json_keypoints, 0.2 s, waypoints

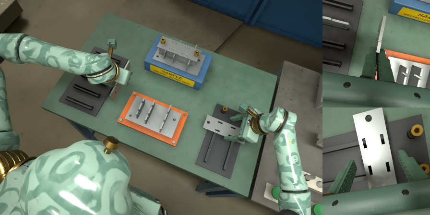R 523 -296 55, 0 42 -91, 100 -1 0, 76. L 517 153 150, 46 1 -89, 1 -100 0, 5. Base. Camera 176 -101 859, 37 10 -92, 38 -92 5
{"right": {"points": [522.7, -346.4, 163.3, 474.7, -295.1, 54.8, 570.7, -296.0, 54.4]}, "left": {"points": [461.9, 152.3, 256.9, 516.7, 140.9, 150.0, 516.5, 165.6, 150.1]}, "base": [0.0, 0.0, 0.000]}

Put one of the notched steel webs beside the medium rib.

{"right": {"points": [522.5, -346.3, 163.4, 474.6, -295.1, 54.8, 570.6, -296.0, 54.4]}, "left": {"points": [459.2, 145.0, 257.3, 511.9, 127.3, 150.5, 514.9, 147.4, 150.5]}}
